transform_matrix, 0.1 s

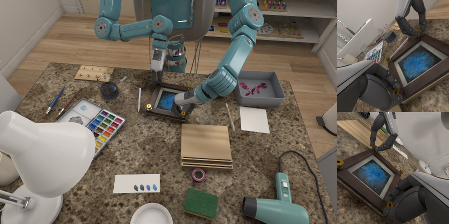R 432 -23 49, 0 0 -100, 99 -17 0, 8, tips 14 34 124, 24 56 126, 6 57 125. L 602 98 50, 0 0 -100, -1 100 0, 8, tips 16 -35 124, 24 -59 125, 6 -58 125. Base. Camera 1071 98 672, -60 -8 -80, -12 99 0
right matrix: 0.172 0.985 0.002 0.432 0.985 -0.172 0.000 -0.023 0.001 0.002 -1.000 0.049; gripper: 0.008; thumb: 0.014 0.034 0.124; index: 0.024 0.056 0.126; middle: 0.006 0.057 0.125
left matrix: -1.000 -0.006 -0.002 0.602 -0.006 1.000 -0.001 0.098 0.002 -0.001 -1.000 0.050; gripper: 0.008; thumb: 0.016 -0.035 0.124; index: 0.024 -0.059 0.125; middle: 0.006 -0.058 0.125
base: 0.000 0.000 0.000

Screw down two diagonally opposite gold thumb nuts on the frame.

right matrix: 0.166 0.986 0.001 0.431 0.986 -0.166 -0.003 -0.023 -0.002 0.001 -1.000 0.049; gripper: 0.000; thumb: 0.018 0.045 0.121; index: 0.022 0.048 0.123; middle: 0.006 0.052 0.123
left matrix: -1.000 -0.007 -0.003 0.601 -0.007 1.000 0.003 0.098 0.003 0.003 -1.000 0.050; gripper: 0.000; thumb: 0.015 -0.042 0.122; index: 0.023 -0.054 0.124; middle: 0.006 -0.054 0.124
